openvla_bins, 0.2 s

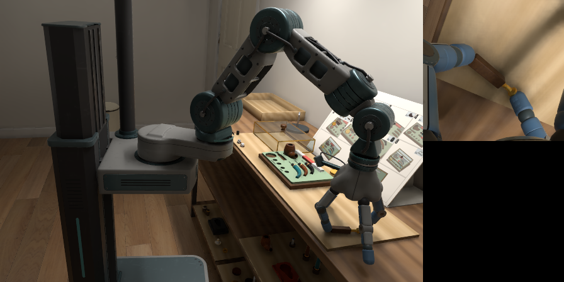R 316 201 752, -7 93 37, 100 6 2, 64, tips 0 -41 157, 119 0 142, 0 43 158, -117 0 145. Base. Camera 474, 6 -93 -37

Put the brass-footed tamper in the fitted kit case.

128 114 125 128 124 126 78 128 128 128 128 128 128 128 128 128 126 128 126 128 128 128
